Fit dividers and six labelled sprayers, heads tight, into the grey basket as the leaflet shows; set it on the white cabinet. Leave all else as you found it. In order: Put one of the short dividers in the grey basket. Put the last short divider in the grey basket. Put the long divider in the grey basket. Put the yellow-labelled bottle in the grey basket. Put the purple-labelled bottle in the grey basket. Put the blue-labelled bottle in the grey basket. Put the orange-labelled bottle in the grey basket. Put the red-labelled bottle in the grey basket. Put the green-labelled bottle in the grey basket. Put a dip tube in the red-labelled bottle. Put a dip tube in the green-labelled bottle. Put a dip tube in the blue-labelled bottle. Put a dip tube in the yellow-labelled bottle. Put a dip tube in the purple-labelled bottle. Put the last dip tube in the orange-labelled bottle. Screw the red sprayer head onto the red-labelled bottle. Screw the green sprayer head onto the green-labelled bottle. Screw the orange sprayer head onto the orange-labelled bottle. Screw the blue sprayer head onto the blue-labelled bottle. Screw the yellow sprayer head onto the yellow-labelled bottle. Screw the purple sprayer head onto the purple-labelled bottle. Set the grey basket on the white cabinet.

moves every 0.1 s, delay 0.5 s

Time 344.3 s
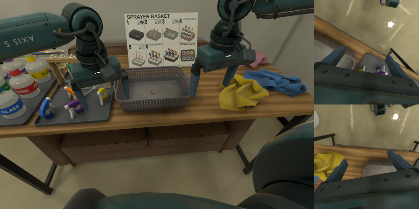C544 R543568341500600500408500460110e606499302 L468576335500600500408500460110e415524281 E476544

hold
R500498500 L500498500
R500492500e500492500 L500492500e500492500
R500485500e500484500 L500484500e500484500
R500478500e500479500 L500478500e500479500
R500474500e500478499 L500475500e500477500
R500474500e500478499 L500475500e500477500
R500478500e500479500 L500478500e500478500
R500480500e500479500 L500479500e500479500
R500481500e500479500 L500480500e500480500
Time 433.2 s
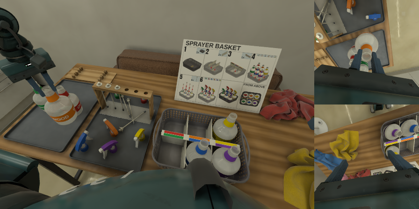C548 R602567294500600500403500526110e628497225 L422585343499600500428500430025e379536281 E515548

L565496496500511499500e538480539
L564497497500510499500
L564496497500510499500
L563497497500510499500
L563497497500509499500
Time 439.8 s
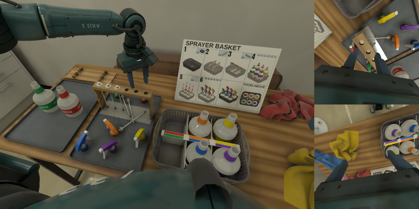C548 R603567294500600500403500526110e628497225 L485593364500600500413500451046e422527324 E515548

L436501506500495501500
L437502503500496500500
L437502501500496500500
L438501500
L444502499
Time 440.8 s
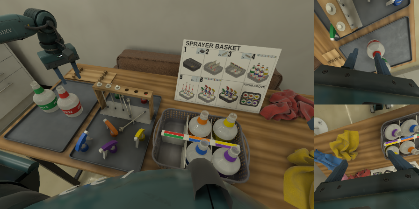C548 R602567294500600500403500526110e628497225 L413595372500600500423500436046e389533299 E515548

L501513499
L501525497e501502502
L500527498
L500521499500500500473
L500513499
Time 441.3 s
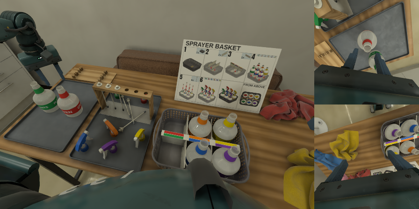C548 R602567294500600500403500526110e628497225 L403596371500600500423500436046e388534297 E515548

hold
hold
hold
hold
L500497500
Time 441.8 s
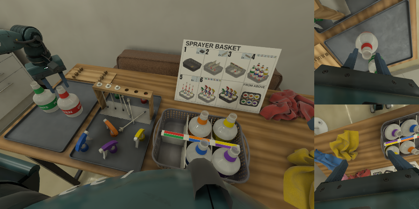C548 R602567294500600500403500526110e628497225 L403607370500600500423500436040e388536298 E515548

L501487500
L504475498
L515466491500502500500
L527464483500504500500
L538469477500507500500
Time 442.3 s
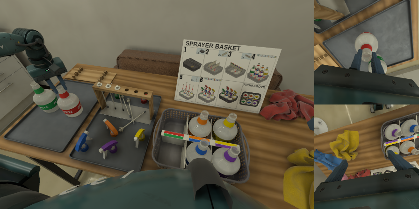C548 R602567294500600500403500526110e628497225 L403607370500600500423500436025e388536298 E515548

L546476473499510500500
L551483472499511500500
L553487473499511499500e504493505
L554490475499511499500e508491511
L556491477499512499500e512490516
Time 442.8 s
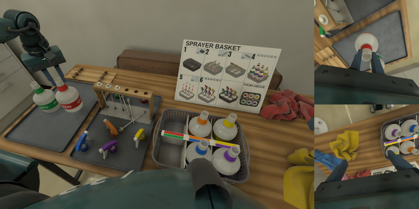C548 R602567294500600500403500526110e628497225 L412592365499600501421500439025e386533295 E515548

L557494479500512499500e517490521
L557495482500511500500e522488525
L558496484499511500500e528487529
L558497486499511499500e534486530
L558498489500511499500
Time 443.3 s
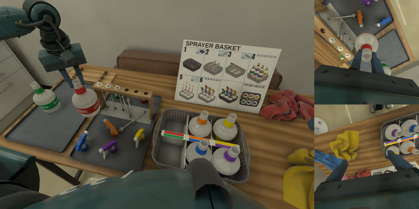C548 R602567294500600500403500526110e628497225 L442584350499600500409499459025e388529297 E515548

L559498491500512499500
L560498493500511500500
L560499496500511500500
L559500499500511499500e553494521
L559500501500510499500
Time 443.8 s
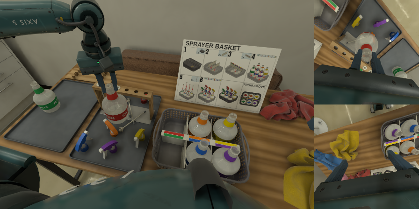C548 R602567294500600500403500526110e628497225 L470582342499600500403499477025e400524309 E515548

L558500503501507499500
L555501504501504499500
L543502505500502500500
L528503505
L513503503
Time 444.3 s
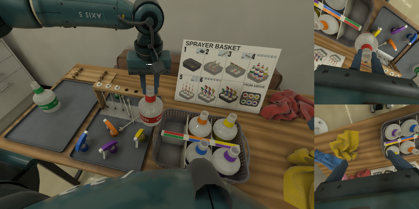C548 R602567294500600500403500526110e628497225 L503581339499600500400499498025e427520324 E515548

hold
hold
hold
hold
hold
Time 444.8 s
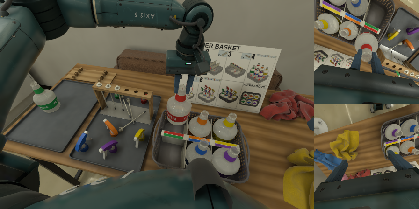C548 R602567294500600500403500526110e628497225 L526582341499600499400499503025e452521329 E515548

hold
L499500500
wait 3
L499508500
L499516499
L499519499
L500519499
L500520500
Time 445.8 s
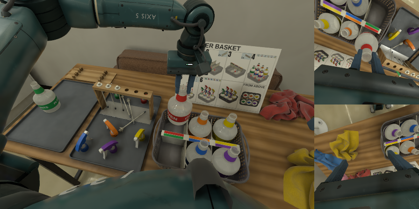C548 R602567294500600500403500526110e628497225 L526582341499600500400499503025e452521329 E515548

L500521500e502507501
L500525500
L500528500
L500527500
L500521500
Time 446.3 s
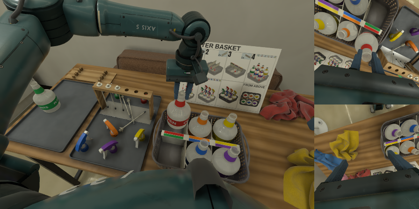C548 R602567294500600500403500526110e628497225 L526590341499600500400499503025e452525329 E515548

L500515499
L500511500
L500506500
hold
hold
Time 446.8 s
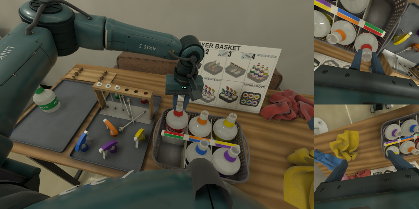C548 R602567294500600500403500526110e628497225 L526603341499600500400499503025e453531330 E515548

L500500501
hold
hold
hold
L500501500500500500521
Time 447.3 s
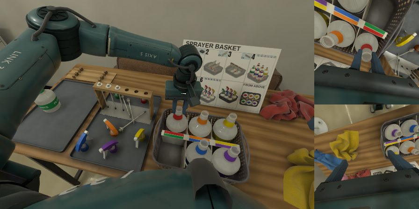C548 R603567294500600500403500526110e628497225 L526608341499600500400499503025e454533331 E515548

hold
hold
hold
L500499500
L500490500
L500479500
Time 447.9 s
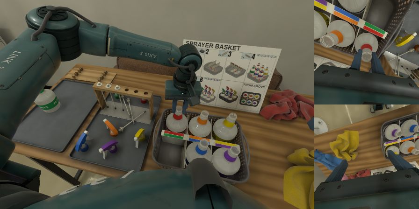C548 R602567294500600500403500526110e628497225 L526608341499600500400500503026e454533330 E515548

L494473501
L485474503501499500500
L469480508501496500500
L452488512501493500500
L442495515501490500500
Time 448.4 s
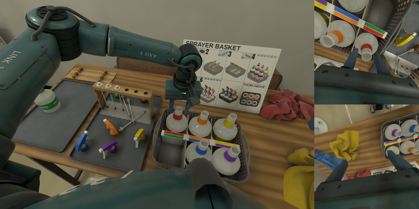C548 R602567294500600500403500526110e628497225 L526606341499600500400499503046e454532330 E515548

L439499515502488500500e447496487
L440501514502488501500
L440501515502488501500
L440501516502487501500
L439501516503487501500
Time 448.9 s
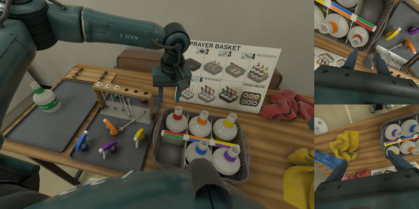C548 R602567294500600500403500526110e628497225 L509595345500600502400500496046e434526328 E515548

L439501515502487501500
L439501515502488501500e466503474
L439501515502488501500e470503474
L440501515502487502500e474504475
L440501515502487502500
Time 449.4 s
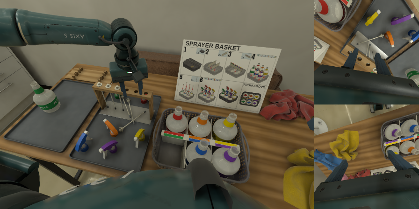C548 R602567294500600500403500526110e628498225 L477595354498600506404500472046e408527317 E515548

L439500515502487502500
L439500515503487502500
L439501515503488502500
L439501516502488502500
L439501516502487502500
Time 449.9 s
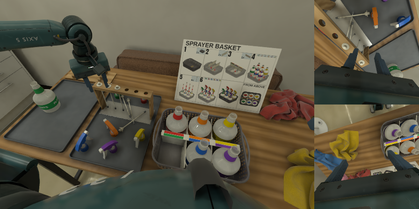C548 R602567294500600500403500526110e628497225 L443595362495599509413500450046e392530303 E515548

L439501515501489502500e497501495
L439501515501492502500e500498499
L441501515501495501500
L443501514501498501500
L453501512
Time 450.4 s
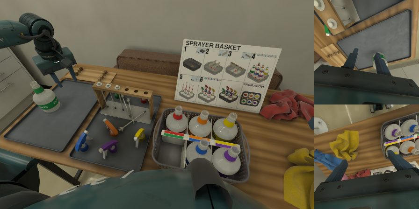C548 R602567294500600500403500526110e628497225 L413595369491599511426500433046e386533295 E515548

L467502509
L483501506
hold
hold
hold
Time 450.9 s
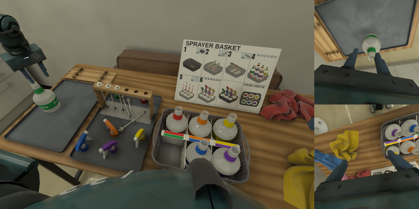C548 R602567294500600500403500526110e628497225 L378596377487599511436500423046e387534297 E515548

L499512498
L499524496
L499527496
L500521498500500500474
L501511500
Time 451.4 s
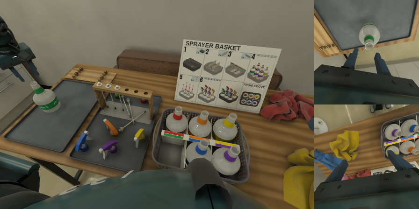C548 R602567294500600500403500526110e628497225 L372597380487599512435501424046e389534299 E515548

hold
L500500500
hold
hold
L500498500
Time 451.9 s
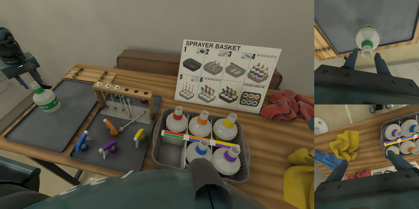C548 R602567294500600500403500526110e628497225 L371607378487599511435500424040e389537299 E515548

L501488500
L506477498
L520472492500502500500
L535473485500504500500
L547477481500507500500
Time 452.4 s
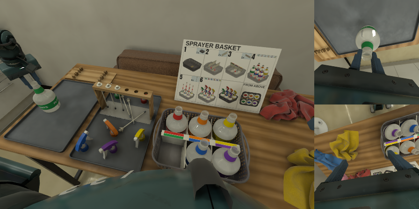C548 R602567294500600500403500526110e628497225 L371607378487598511435500424025e389537299 E515548

L553481478499509499500
L555485476499511499500
L556488476499512499500
L557490476499512499500e499496495
L558491475499512499500
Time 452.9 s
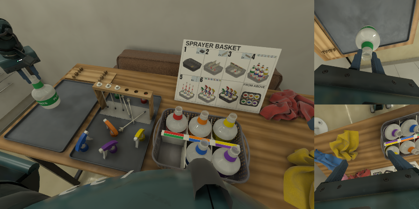C548 R602567294500600500403500526110e628497225 L382595374487598513432500426025e383535291 E515548

L558492475500512499500
L557494475499512500500
L557494476499511500500
L557495476499511499500e512490519
L557495475499512499500e514487521
